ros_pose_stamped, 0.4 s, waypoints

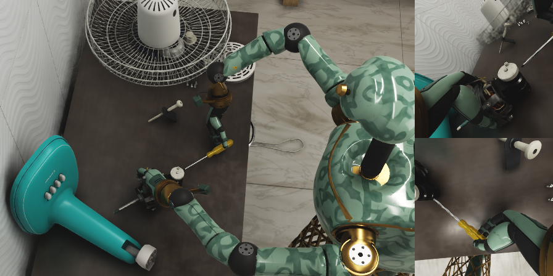R 370 -187 40, -43 78 -46, 34 -33 -88, 11, tips 13 26 105, 18 49 106, 4 50 105. L 531 -36 48, 13 -11 -99, -68 72 -17, 71, tips 3 1 103, 19 -84 106, 4 -81 105. Camera 373 714 1615, 2 -50 -86, -100 -9 3
right_pose: {position: {x: 0.3699, y: -0.1867, z: 0.0399}, orientation: {x: -0.810, y: -0.269, z: 0.092, w: 0.513}}
right_gripper: {position: 0.0105}
right_thumb: {thumb_x: 0.0130, thumb_y: 0.0262, thumb_z: 0.1048}
right_index: {index_x: 0.0175, index_y: 0.0491, index_z: 0.1060}
right_middle: {middle_x: 0.0039, middle_y: 0.0496, middle_z: 0.1053}
left_pose: {position: {x: 0.5313, y: -0.0364, z: 0.0485}, orientation: {x: -0.368, y: 0.926, z: -0.074, w: 0.043}}
left_gripper: {position: 0.0706}
left_thumb: {thumb_x: 0.0032, thumb_y: 0.0005, thumb_z: 0.1034}
left_index: {index_x: 0.0188, index_y: -0.0844, index_z: 0.1057}
left_middle: {middle_x: 0.0036, middle_y: -0.0809, middle_z: 0.1052}

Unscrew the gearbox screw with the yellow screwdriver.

right_pose: {position: {x: 0.3647, y: -0.1783, z: 0.0366}, orientation: {x: -0.810, y: -0.266, z: 0.093, w: 0.513}}
right_gripper: {position: 0.0005}
right_thumb: {thumb_x: 0.0159, thumb_y: 0.0441, thumb_z: 0.0988}
right_index: {index_x: 0.0167, index_y: 0.0355, index_z: 0.1007}
right_middle: {middle_x: 0.0040, middle_y: 0.0456, middle_z: 0.1035}
left_pose: {position: {x: 0.5307, y: -0.0376, z: 0.0442}, orientation: {x: -0.366, y: 0.926, z: -0.077, w: 0.042}}
left_gripper: {position: 0.0559}
left_thumb: {thumb_x: 0.0146, thumb_y: -0.0473, thumb_z: 0.0936}
left_index: {index_x: 0.0170, index_y: -0.0536, index_z: 0.1075}
left_middle: {middle_x: 0.0035, middle_y: -0.0637, middle_z: 0.1038}
